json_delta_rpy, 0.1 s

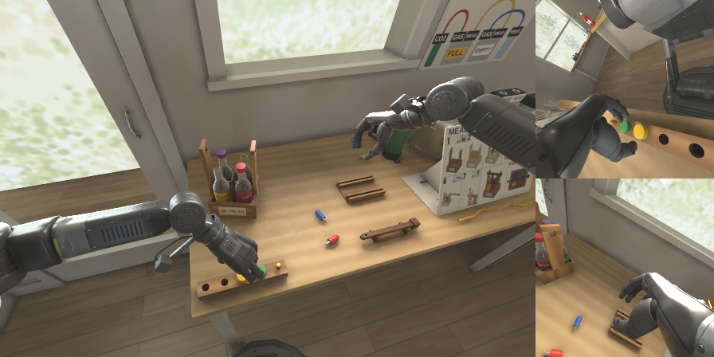R 532 -310 268, -4 22 -97, 97 24 1, 36, tips 15 21 124, 24 72 125, 6 72 125, -10 40 66, -21 39 60. L 310 36 85, 14 -10 -98, 59 80 1, 44, tips 15 -17 124, 24 -76 125, 6 -76 125, -10 -40 66, -21 -39 60. Base. Head -5 46. Camera 73 -9 656, 69 -6 -72, -9 -100 0

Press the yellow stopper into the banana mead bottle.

{"right": {"position": {"x": -9.1, "y": -19.8, "z": -10.9}, "rotation": {"roll": 0.7, "pitch": 0.1, "yaw": -0.5}, "grip": 0.38}}
